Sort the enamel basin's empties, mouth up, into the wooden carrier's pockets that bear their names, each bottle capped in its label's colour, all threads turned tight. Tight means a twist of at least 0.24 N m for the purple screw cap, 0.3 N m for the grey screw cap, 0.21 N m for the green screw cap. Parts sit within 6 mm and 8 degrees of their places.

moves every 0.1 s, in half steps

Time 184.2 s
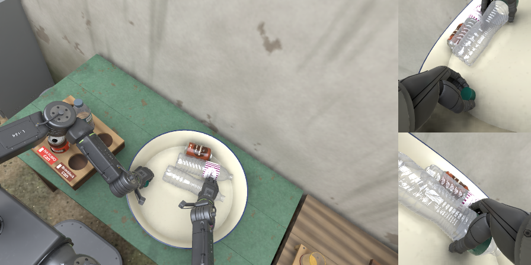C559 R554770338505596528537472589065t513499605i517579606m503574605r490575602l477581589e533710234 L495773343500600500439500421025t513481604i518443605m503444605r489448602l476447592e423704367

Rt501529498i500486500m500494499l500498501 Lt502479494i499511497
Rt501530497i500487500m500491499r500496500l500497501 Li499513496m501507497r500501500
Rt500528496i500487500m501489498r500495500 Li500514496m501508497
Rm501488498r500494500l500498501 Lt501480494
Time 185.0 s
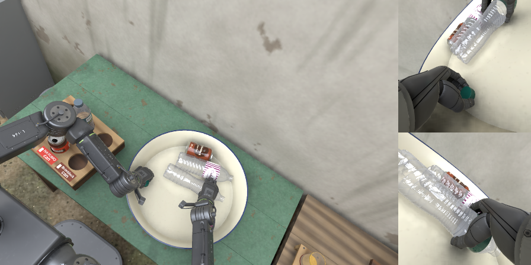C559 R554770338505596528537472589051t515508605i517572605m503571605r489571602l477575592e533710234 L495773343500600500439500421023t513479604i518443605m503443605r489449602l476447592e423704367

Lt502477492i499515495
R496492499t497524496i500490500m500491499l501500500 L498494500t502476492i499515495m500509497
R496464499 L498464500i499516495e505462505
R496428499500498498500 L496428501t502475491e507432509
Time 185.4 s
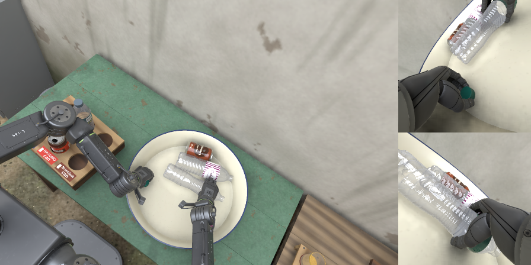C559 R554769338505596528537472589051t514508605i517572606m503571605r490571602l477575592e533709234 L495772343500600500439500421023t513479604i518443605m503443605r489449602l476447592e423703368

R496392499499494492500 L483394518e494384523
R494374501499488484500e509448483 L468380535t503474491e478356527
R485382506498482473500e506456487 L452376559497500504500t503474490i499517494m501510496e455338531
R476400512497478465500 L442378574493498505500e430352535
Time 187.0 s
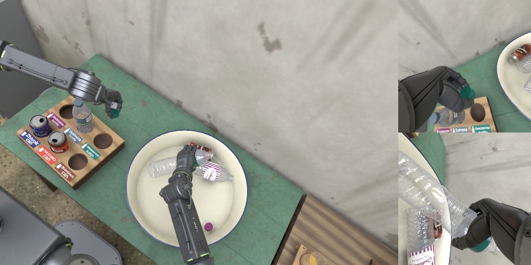C559 R534730353556573540470473592051t512508605i518572606m504571605r490571602l477577591e537703242 L464702379508597477470480407022t513478604i519443605m503443605r489449602l476447592e378643374

R440472533497472455500 L458402520489452478500e443450463
R440472533497472455500t500524497 L461410514490454476500e447460465
R438470533499472455500 L466418511490454474500e450470472
R436470530499472455500 L468424509490456472500
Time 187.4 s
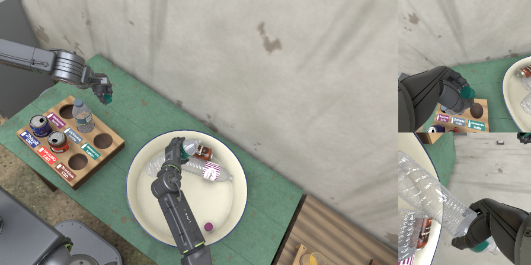C559 R525726358565559548451484586051t512508605i518572606m504571605r490571602l477577591e537704249 L459687382526593475491477403022t513478604i519443605m503443605r489449602l476447592e369637369

R438470531499474455500 L470428509490454472500
R437472529499474455500 L470432507490456472500
R437470529499474455500 L470430507493456470500
R437472527499472455500 L471428506492458472500
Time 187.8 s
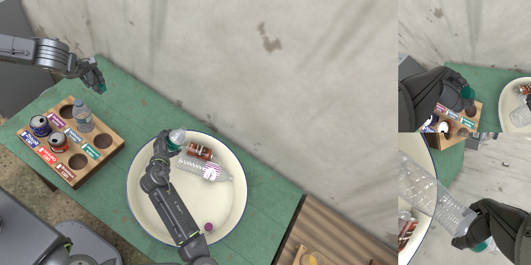C559 R516721363570543557438498578051t513508605i518572606m504571605r490571602l477577591e537704256 L456676384545587479510472405022t513478604i519443605m503443605r489449602l476447592e362635366

R437470525497472455500 L475432504494466477500
R435470524497472455500t500524497l500501500 L481442503495476483500e480488483
R435470524497472455500 L490462500
R438470523499474455500 L498482500
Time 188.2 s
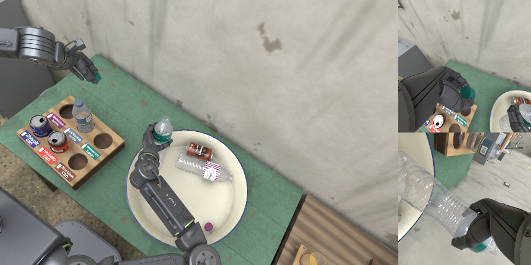C559 R507716368570528566429516568051t513508605i518572606m504572605r490571602l477578591e537702264 L453667385557581484522467408022t513478604i519443605m503443605r489449602l476447592e358633363

R436470522499474455500 L503496496500498498500i498518494
R436470520499474455500 L503502496
R436470520499474455500e492468551 L503504496
R436470520497472455500 L501504496
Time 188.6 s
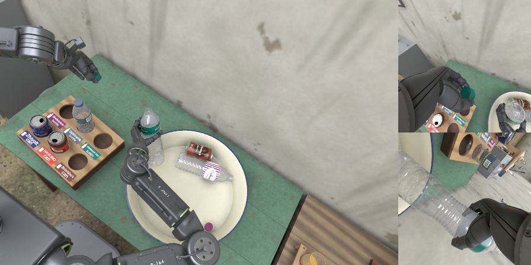C559 R497711372565512575426533558051t513508605i518572606m504572605r490571602l477578590e535699272 L454667385558580485522467408022t513478604i518443606m503443605r489449602l476447592e358633363

R436468520497472455500t501525497r500495500 L501504496
R436468520497472455500 L503506496
R430462523499474455500 L507512495
R425456525498476459500 L513518494
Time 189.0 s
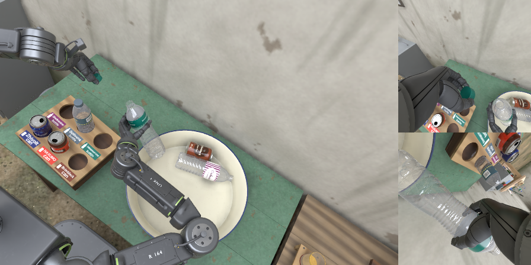C559 R487706376555499584429552547051t513508605i518572606m504572606r490572603l477578590e534693279 L454668385558580485522467408022t513478604i518443606m503443605r489449602l476447592e359633363

R426448523499482467500 L517526493
R436446520499488480500 L520528491
R456458511 L520526491
R475474504499496496500 L515522492
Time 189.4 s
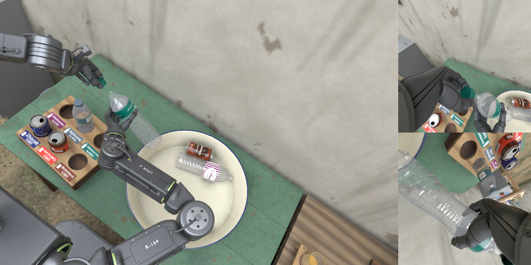C559 R477698380547493588433562541051t513508605i518572606m504572606r490572603l477578590e530687289 L457672384558580485522467408022t513478604i518443606m503443605r489449602l476447592e361633364

L511516494
hold
hold
hold
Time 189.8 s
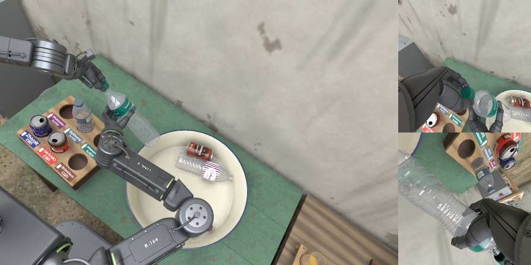C559 R476697380546493588433563540051t513508605i518572606m504572606r490572603l477578590e529685290 L458674383558580485522467408022t513478604i518443606m503443605r489449602l476447592e362633364

hold
hold
hold
L501498496
R503500496
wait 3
Rt499524496
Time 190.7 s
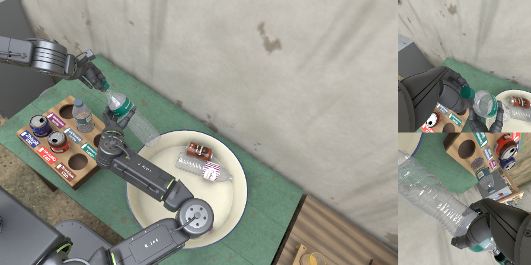C559 R476697380546493588433563540051t513509605i518572606m504572606r490572603l477578590e530685289 L459674383558580485522467408022t513478604i518443606m503443605r489449602l476447592e363633364

hold
hold
L498506502489506492500t503475491i498519493
L497512508480512487500
L501518508472516483500
